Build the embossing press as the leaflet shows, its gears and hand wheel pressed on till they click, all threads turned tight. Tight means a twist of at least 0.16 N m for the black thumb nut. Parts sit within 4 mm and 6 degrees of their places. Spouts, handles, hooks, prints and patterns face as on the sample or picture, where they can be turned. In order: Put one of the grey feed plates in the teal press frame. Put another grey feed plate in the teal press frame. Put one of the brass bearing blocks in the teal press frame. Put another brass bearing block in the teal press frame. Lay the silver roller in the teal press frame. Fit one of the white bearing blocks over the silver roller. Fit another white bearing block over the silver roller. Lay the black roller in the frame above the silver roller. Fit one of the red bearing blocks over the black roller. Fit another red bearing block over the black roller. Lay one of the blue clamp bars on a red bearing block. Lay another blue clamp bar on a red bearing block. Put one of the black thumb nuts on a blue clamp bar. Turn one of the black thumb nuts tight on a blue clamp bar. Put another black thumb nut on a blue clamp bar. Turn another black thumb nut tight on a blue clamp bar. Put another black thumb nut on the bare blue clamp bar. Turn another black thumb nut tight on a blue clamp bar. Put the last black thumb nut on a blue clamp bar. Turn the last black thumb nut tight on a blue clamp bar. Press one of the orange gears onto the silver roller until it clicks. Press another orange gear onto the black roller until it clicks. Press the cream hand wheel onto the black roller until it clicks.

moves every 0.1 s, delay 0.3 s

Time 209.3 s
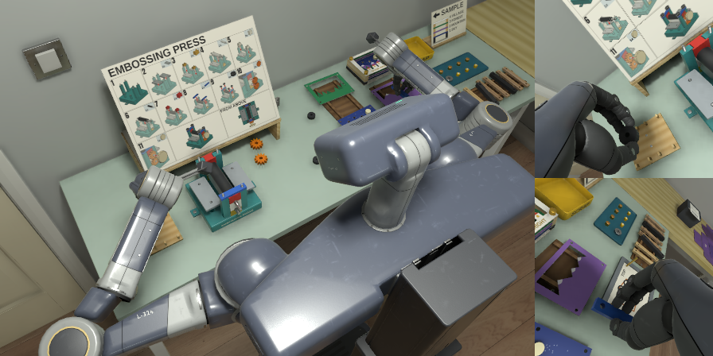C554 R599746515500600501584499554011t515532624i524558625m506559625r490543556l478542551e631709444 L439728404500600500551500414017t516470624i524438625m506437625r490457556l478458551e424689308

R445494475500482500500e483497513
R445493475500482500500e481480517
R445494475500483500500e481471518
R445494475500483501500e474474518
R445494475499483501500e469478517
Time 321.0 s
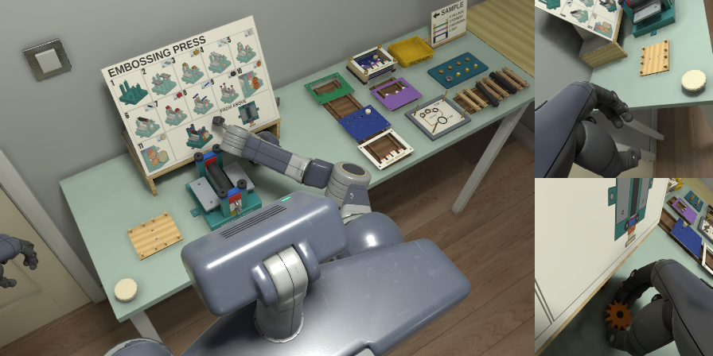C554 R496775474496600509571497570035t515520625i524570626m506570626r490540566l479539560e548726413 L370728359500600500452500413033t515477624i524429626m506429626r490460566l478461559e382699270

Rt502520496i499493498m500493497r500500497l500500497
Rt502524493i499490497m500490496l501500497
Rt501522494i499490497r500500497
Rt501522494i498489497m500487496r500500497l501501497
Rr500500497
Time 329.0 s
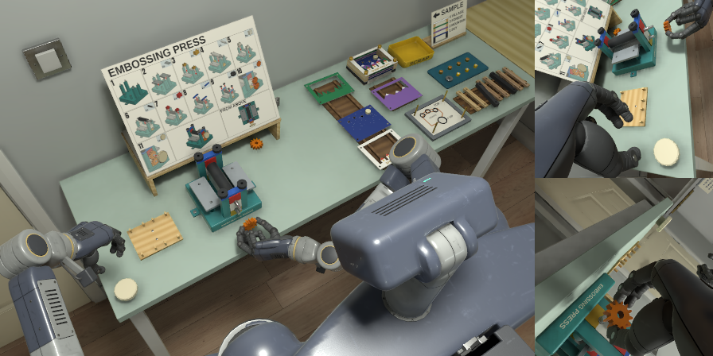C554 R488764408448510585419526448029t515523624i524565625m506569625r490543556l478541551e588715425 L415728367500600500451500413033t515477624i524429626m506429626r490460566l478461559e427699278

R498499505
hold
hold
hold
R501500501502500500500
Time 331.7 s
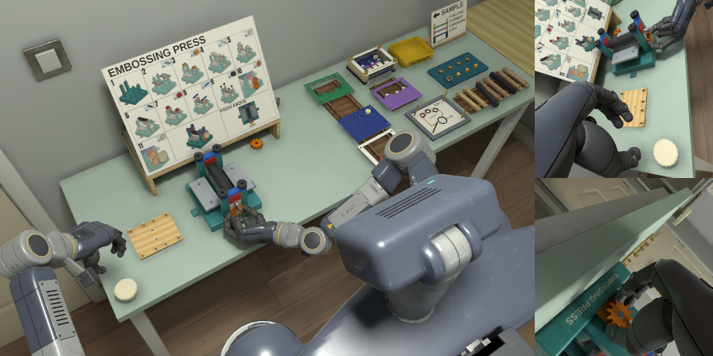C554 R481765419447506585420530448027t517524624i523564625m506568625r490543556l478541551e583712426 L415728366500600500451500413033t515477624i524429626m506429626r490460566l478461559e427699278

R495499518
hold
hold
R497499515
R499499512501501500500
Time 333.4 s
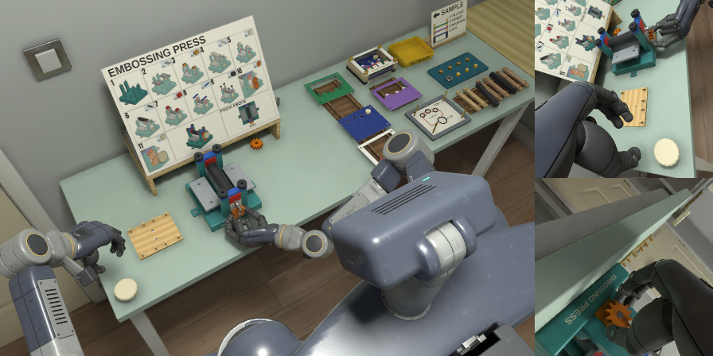C554 R482765417448505585419530449027t517523624i524564625m506567625r490543556l478541551e583713426 L415728367500600500451500413033t515477624i524429626m506429626r490460566l478461559e427699278

Rt500498500i499502500m500502500
R502500499t500497500i499503500m500503500
R503499497t500493499i500508500m500507499r500499502l500499501
R505497493499501500500t499492499i500512500m500510499r500497503l500499504
R506493489498503499500t499496500i500509500m500506500r500499505l500499503e496497501
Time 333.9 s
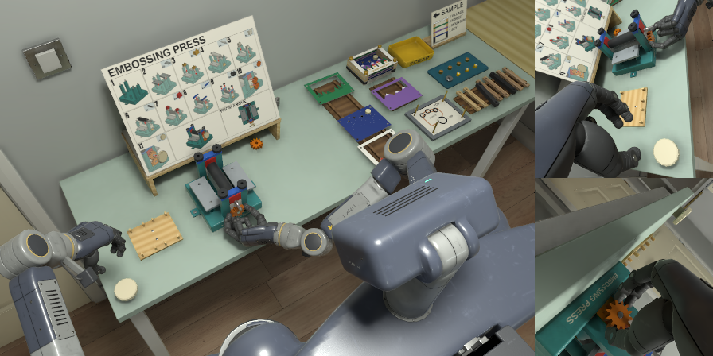C554 R481765418448505585420530449032t517521625i524567625m506570626r490543556l478541551e583712426 L415728367500600500451500413033t515477624i524429626m506429626r490460566l478461559e427699278

R506484488496506498500t499500500i500503500m500502500r500499503l501499505e492493501
R505474488493511497500m500499500r500500502l501499504e488490502
R504463491489516495500t499502500m500499500r500500502l501499504e482487501
R502455494485520494500r500500502l500500502e478484501
R501451499483522495500r500500502l500500502e476484499
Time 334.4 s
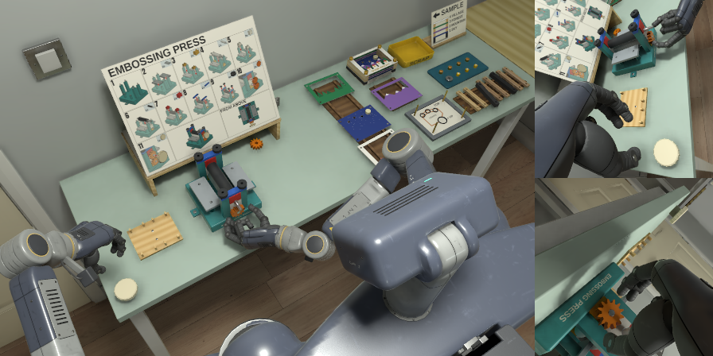C554 R483762415452509587418530451050t516514624i524578625m506579625r490541561l478540555e582711426 L415728367500600500451500413033t515477624i524429626m506429626r490460566l478461559e427699278

R501453503481523496500r500500502e477485498
R506461510480524498500r500500502e484488498
R512469519481524499500r500500502
R519480529481524501500
R525489537481524503500
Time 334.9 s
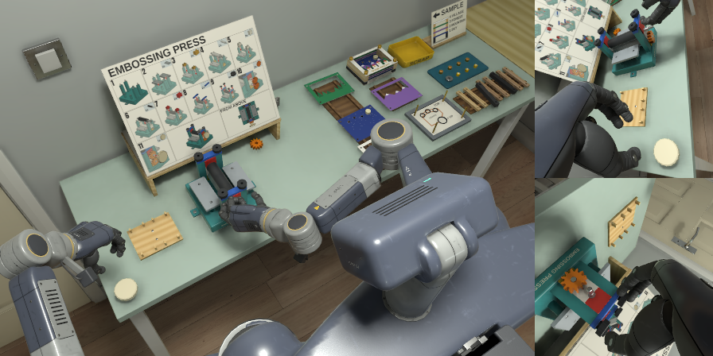C554 R485739413488538592407527476047t515516624i524578625m506578625r490541564l478539560e571703426 L415728367500600500451500413033t515477624i524429626m506429626r490460566l478461559e427699278

R529495542482524505500
R530497544482524507500e531508503
R529499543483524508500
R527503541484524509500
R522511535485524511500
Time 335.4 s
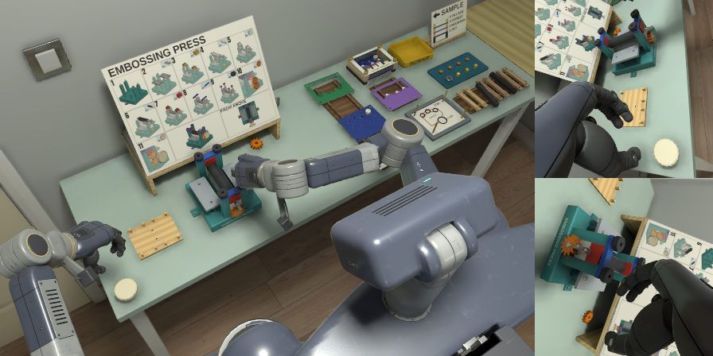C554 R497731429523569568403522511047t515516624i524578625m506578625r490541566l478539560e577704427 L415728367500600500451500413033t515477624i524429626m506429626r490460566l478461559e427699278

R517520529486523513500
R510531522488523514500
R505540515489524514500e510531489
R501545511490523515500e509533486
R499546508492522516500e509536482
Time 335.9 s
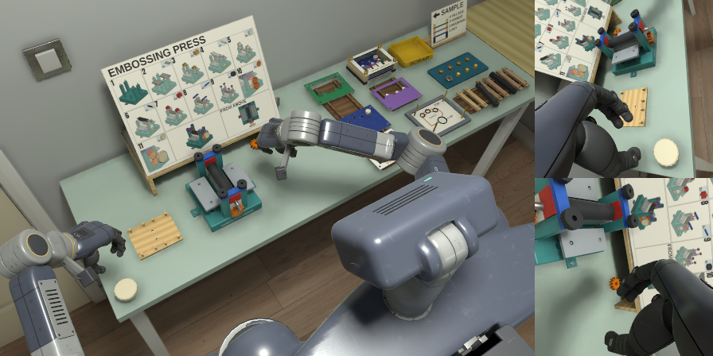C554 R510736449530591530413513548047t515516624i524578625m506578625r490541566l478539560e591712426 L415728367500600500451500413033t515477624i524429626m506429626r490460566l478461559e427699277

R500541506494520515500
R500533504496516512500
R501522503498511508500
R501513502499506505500
R500506500500503503500
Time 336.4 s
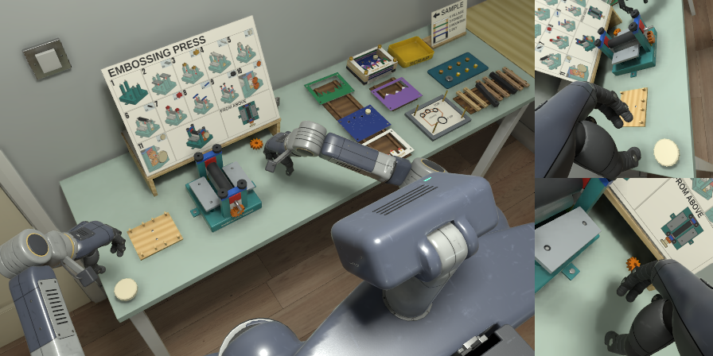C554 R510760454509600503439503579047t515516624i524578625m506578625r490541566l478539560e596731417 L415728367500600500451500413033t515477624i524429626m506429626r490460566l478461559e427699278

hold
R501499499
hold
Ri500501500
Rt516508501i501511500m500504501r500499501
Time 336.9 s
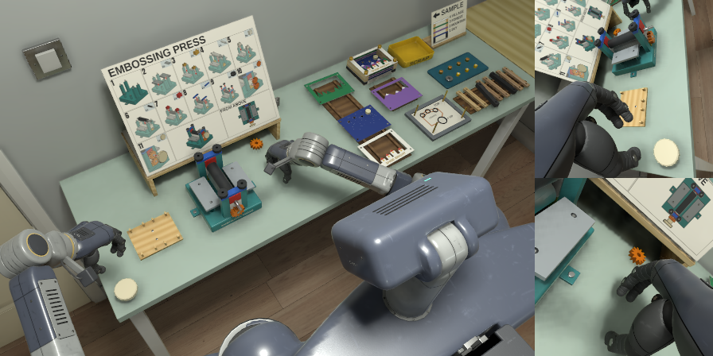C554 R509767455500600500449500586047t515516624i524578625m506578625r490541566l478539560e597737413 L415728367500600500451500413033t515477624i524429626m506429626r490460566l478461559e427699278

Rt541527494i502533495m500521502r500497515l500499506
Rt551548478i502553482m499544498r496523547l497508529
Rt535563461i501546477m499558485r493575548l487543543
Rt500564455m498546480r493604510l480575522
Rt484542469i500510491l483568497
Rt484518488i501507493m499510491l495540482
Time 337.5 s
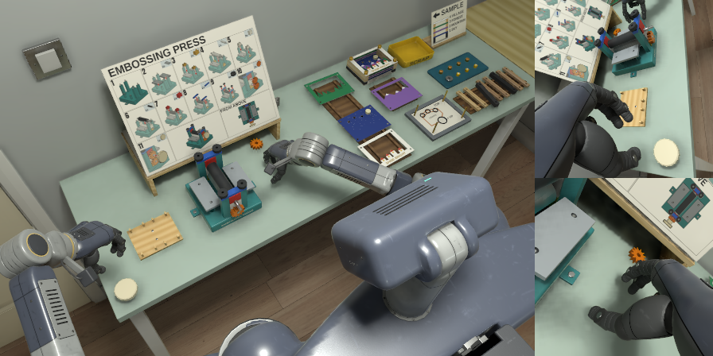C554 R509767455500600500449500586052t556541618i526613620m506602628r490540588l480539571e597737413 L415728367500600500451500413033t515477624i524429626m506429626r490460566l478461559e427699278

Rt492504500m500507492r500508492l501512491
R501500500l501506494
R500501502m500503497
R499503504t500500499i500501499
R496506507t501500499
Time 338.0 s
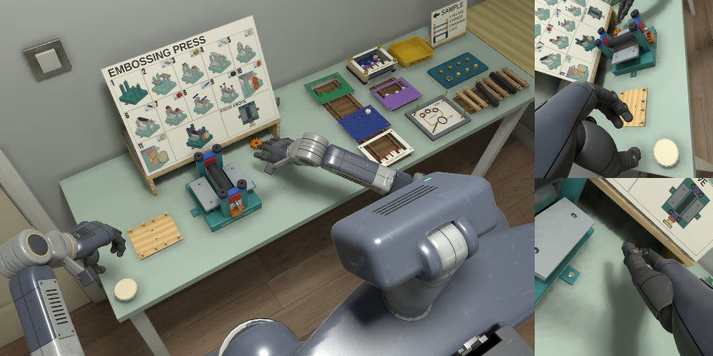C554 R509767455500600500449500586028t557603574i527642598m504650605r483644598l460620589e597737413 L415728367500600500451500413033t515477624i524429626m506429626r490460566l478461559e427699278

R494510511t500500499
R493511514
R493510514
R493507513e492494505
R494505511
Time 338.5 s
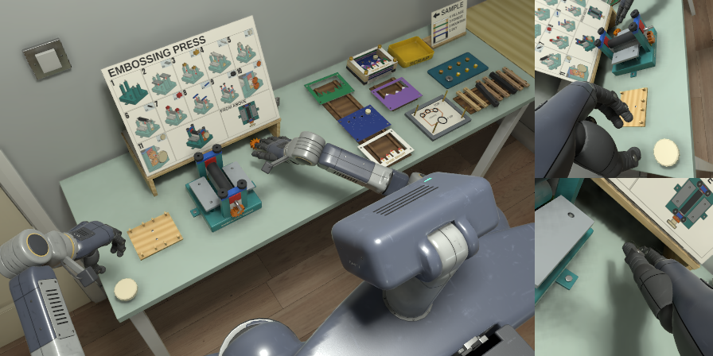C554 R507770458500600500449500586030t556604574i527644597m504654602r483645597l460622585e595737413 L415728367500600500451500413033t515477624i524429626m506429626r490460566l478461559e427699278

R497503507
R499501504
hold
R500499500
hold
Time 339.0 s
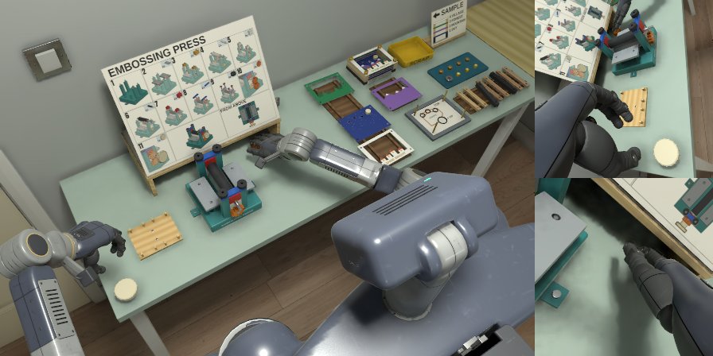C554 R503774465500600500449500586030t555604574i527644597m504654602r483645597l460622585e590735415 L415728367500600500451500413033t515477624i524429626m506429626r490460566l478461559e427699278

hold
R502502499
R502505498
R502508497
R502510497
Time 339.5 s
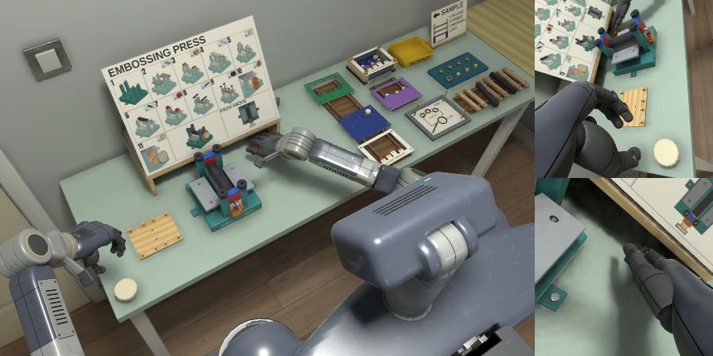C554 R503774465500600500449500586030t555604574i527644597m504654602r483645597l460622585e590734415 L415728367500600500451500413033t515477624i524429626m506429626r490460566l478461559e427699278

R502508497
R502504498
R503501495m500500499
R505500492
R507500488m500499501
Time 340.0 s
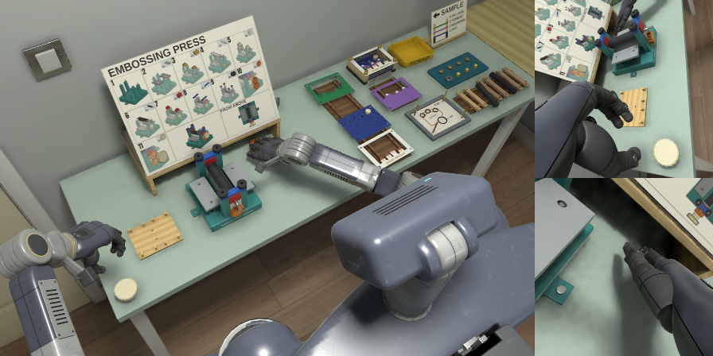C554 R503779464500600500449500586030t555604574i527644597m504654602r483645597l460622585e591737414 L415728367500600500451500413033t515477624i524429626m506429626r490460566l478461559e427699278

R509500487
R510500486
R510500485e510504495
R510500485
R510500486499500500500
